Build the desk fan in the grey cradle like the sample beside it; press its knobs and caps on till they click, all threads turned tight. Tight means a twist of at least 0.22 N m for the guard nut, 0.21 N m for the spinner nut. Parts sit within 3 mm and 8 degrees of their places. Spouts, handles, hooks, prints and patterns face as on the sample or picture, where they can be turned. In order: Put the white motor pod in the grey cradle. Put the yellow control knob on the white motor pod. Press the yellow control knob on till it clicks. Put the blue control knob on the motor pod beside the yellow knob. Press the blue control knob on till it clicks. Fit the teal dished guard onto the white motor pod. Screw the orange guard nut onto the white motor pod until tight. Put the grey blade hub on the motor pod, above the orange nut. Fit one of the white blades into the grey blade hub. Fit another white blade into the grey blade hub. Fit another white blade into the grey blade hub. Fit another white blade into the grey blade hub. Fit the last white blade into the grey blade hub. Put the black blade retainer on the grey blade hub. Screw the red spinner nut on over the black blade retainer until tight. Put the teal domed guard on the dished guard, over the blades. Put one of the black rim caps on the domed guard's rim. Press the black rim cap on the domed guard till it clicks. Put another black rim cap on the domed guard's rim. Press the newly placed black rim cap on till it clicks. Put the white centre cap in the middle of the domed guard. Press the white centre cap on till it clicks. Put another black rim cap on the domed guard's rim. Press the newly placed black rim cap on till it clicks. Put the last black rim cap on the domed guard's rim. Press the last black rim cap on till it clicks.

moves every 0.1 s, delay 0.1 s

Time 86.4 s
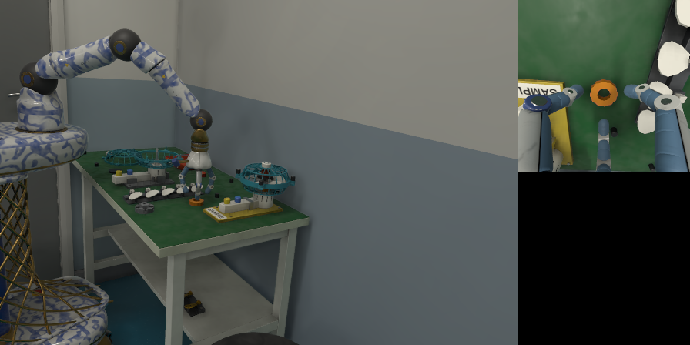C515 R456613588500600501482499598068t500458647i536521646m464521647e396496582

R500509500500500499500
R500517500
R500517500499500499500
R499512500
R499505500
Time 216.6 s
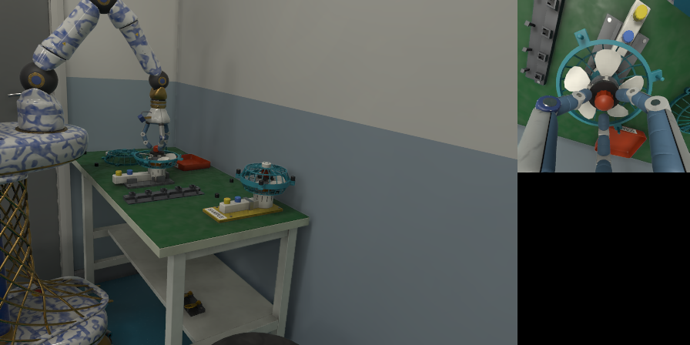C515 R408587642500600500439500579042t500471647i525514646m475515647e366461614

R500500500500447500500
R500500500500447500500
R500500500500446500500
R500500500500446500500
R500500500500451500500
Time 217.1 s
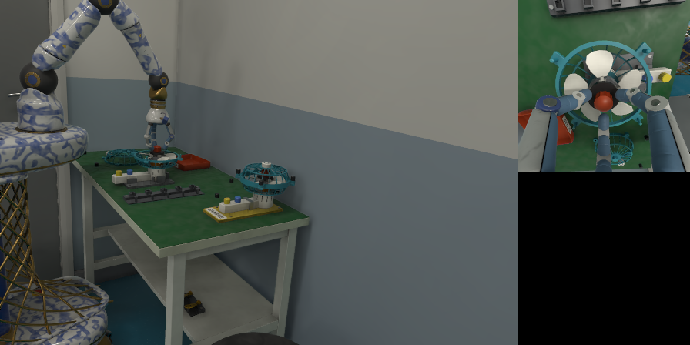C515 R408587642500600500401500488042t500471647i525514646m475515647e370462606

R500499500500470500500
R500499500501490500500
hold
R500500500500500500500
Rt500503500i498499500m502499500
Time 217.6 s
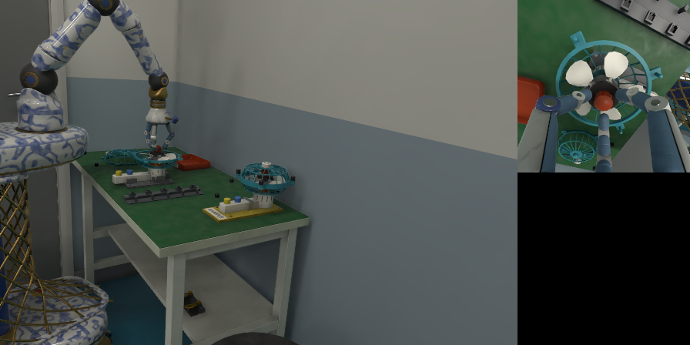C515 R408587642500600501412501453042t500471647i525514646m475515647e372463602

R500501500t500505500i496498500m504497500
Rt500505500i496498500
R500501500t500505500i496498500m504498500
Rt500505500i496498500m504498500
Rt500505500i496498500m504498500
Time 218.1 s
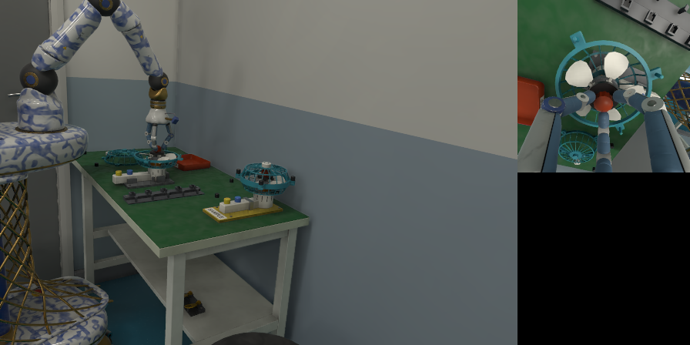C515 R408588642501600500412501453029t500478647i520512646m480512647e372463602

Rt500500499i496498500m504498500
Rt500499500i496497500m500500499
Rt500505498i496498498m505497498
R500500500500504500500t500513495i489494494m512493494
R500500500500522500500t500515494i486492492m516490492
R499500500500541500500e492496515
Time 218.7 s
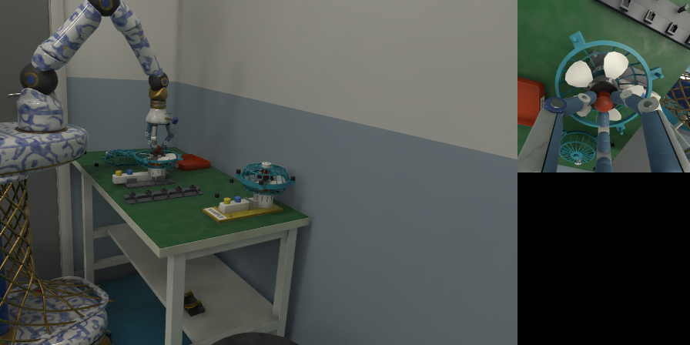C515 R408588642500600500411501455025t500480646i517510646m482511646e372463602

R499500500500550500500t500514494i485491492m516490492
R500500500500552500500t500515493i483490490m518489490
R500500500500553500500t500517492i481489489m520488489
R500500500500552500500t500518492i480489488m520487488
R500500500500552500500
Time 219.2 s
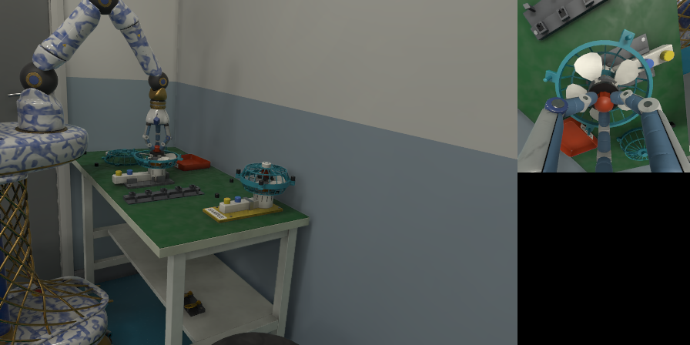C515 R408588642501600500409500542023t500481646i517510646m483511646e368461610

R500500500500552500500m520486488
R500500500500552500500
R500500500500552500500
R500500501500552500500
R500500501500552500500
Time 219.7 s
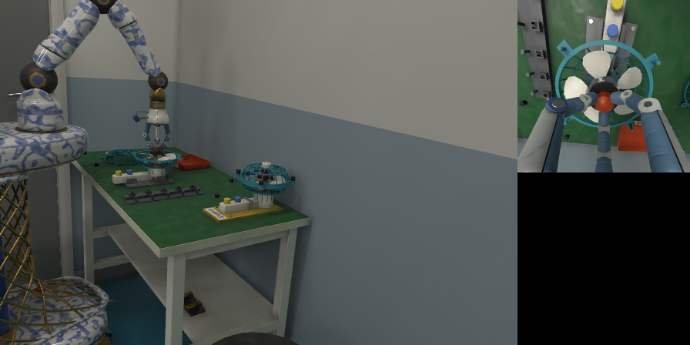C515 R408588642501600500496500600023t500481646i517510646m483511646e364461619

R500500500500551500500
R500500500501552500500
R501500500501552500500
R501500500500552500500
R500500500500551500500
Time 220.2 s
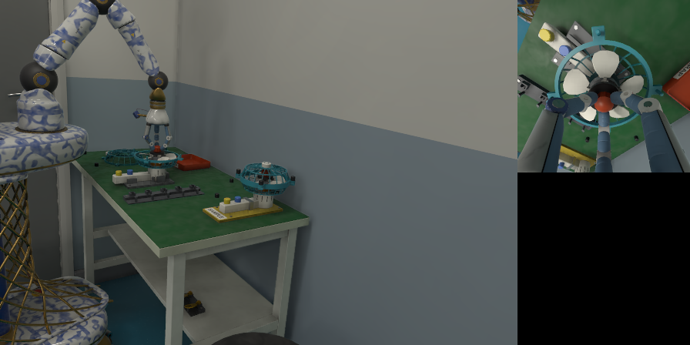C515 R408588642500600501581499558023t500481646i517510646m482511646e360461626

R500500500500552500500
R501500499500552500500
R501500499500551500500
R500500500500552500500
R500500500500553500500
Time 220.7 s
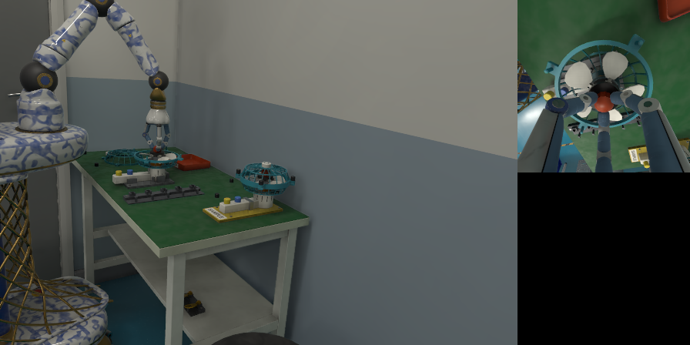C515 R408588642500600500593500464023t500481647i517510646m482511646e357463634

R500500499500552500500
R500500499500551500500e490507518
R500500499500551500500
R500500499499552500500
R499500499499552500500
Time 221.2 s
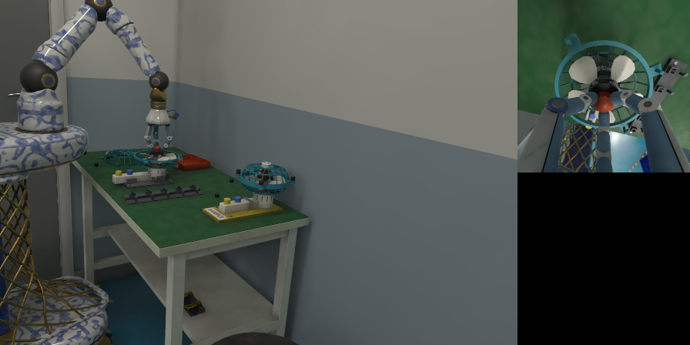C515 R408588642500600501531501405023t500481647i517510646m482511646e353466641

R499500499500552500500
R500500499500552500500
R500500499499552500500
R500500500499552500500
R499500500500552500500
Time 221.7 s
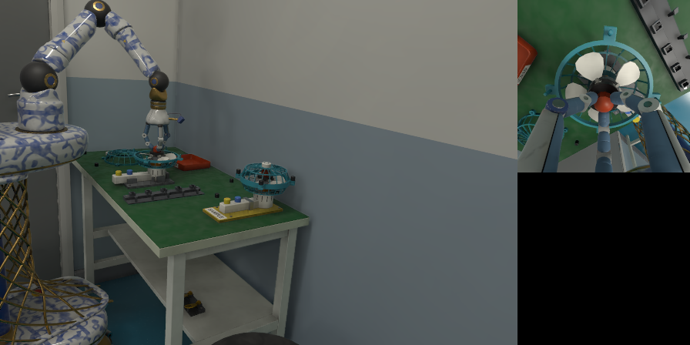C515 R408588642500600501429500429023t500481647i517510646m482510646e348472652

R499500500500552500500
R500500500500548500500
R500500500499530500500i480489488m519485488
hold
R500500500500501500500t500515493i483490491m516487491
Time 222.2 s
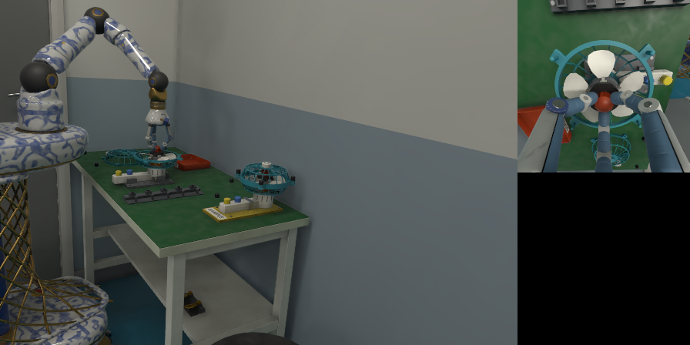C515 R408589642501600500400501498023t500481647i516510646m482510646e345477658

Rt500512495i486492493m514489493
Rt500509496i490494495m511492495
R500500500500499500500t500503498i496498498m504497498
R500500500500496500500t500499500i501500500m500500499
R500499500500490501500i501500500m499500500
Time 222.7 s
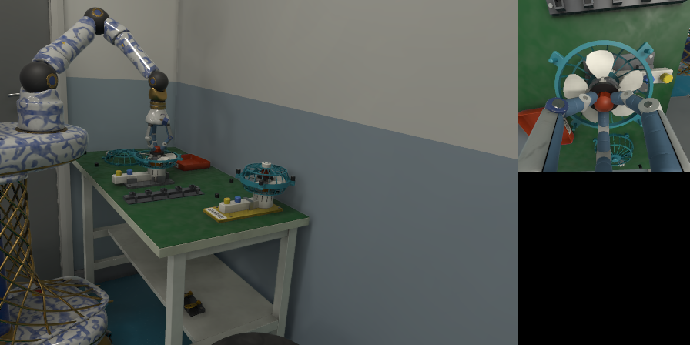C515 R408588642501600500400501496025t500480647i517511646m481510647e345476657

R500499500500481501500t500499500i501501500m499501500
R500499500500466500500t500498500i502501500m498501500
R499499500500453500500t500494500i505502500m496503500
R500499500500448500500t500492500i507503500m495504500
R500500500500447500500t500494500i505502500m497503500
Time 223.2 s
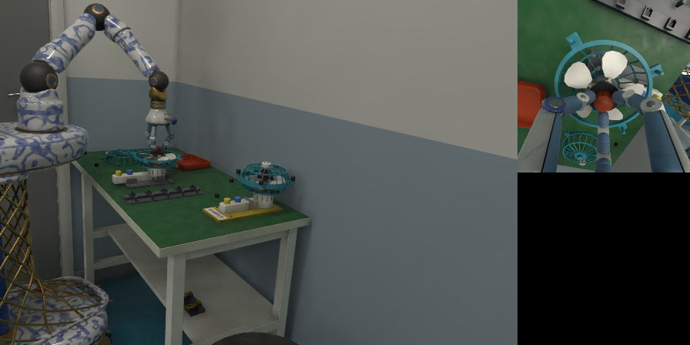C515 R408588642500600500420500440034t500475647i521513646m477512647e348471651

R500500500501446500500t500498500
R500499500501446500500e508490485
R500499500500446500500
R500500500500447500500
R500500500500446500500
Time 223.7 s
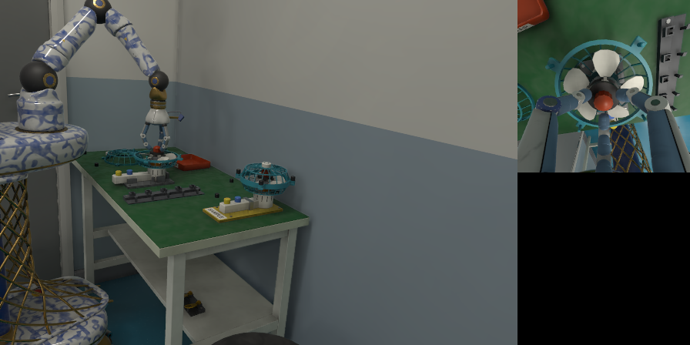C515 R408588642500600500510500400041t500471647i525514646m475515647e352466642

R500500500500446500500
R500500500501447500500
R500499500501447500500
R500499500500447500500
R500500500500446500500
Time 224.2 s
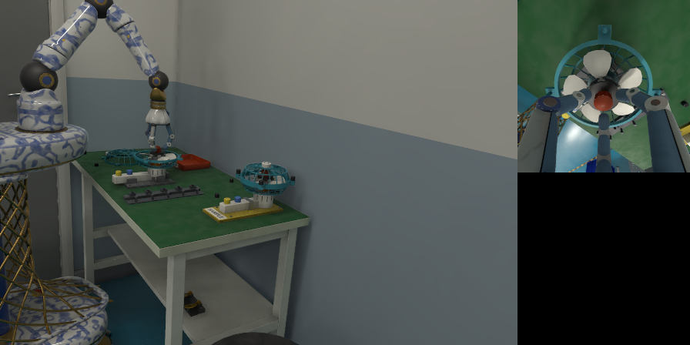C515 R408588642500600501590500457041t500471647i525514646m475515647e357463633

R500500500500446500500
R500500500500446500500
R500500500500446500500
R500499500500447500500
R500499500500446500500
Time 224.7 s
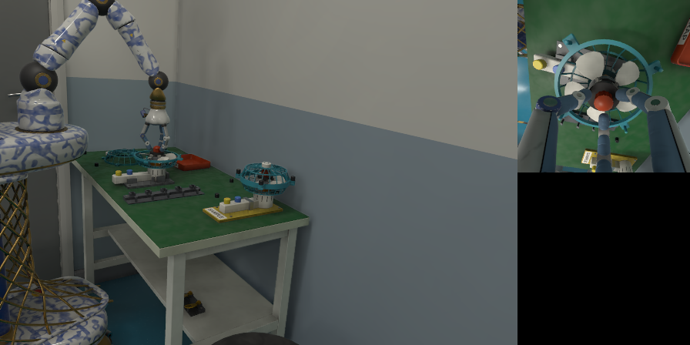C515 R408588642500600500583500555041t500471647i525514646m475515647e361461625

R500500500500447500500
R500500500500447500500
R500500500500446500500
R500500499500446500500
R500500499500446500500
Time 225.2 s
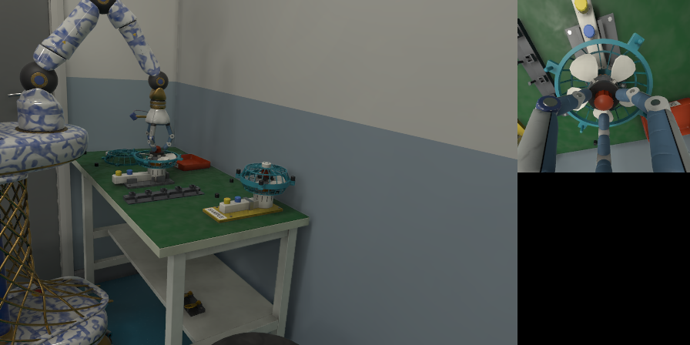C515 R408588642501600500506500600041t500471647i525514646m475515647e364461619

R500500500500446500500
R500500500500447500500
R500500500500447500500e506502490
R500500500500446500500
R500499500500446500500
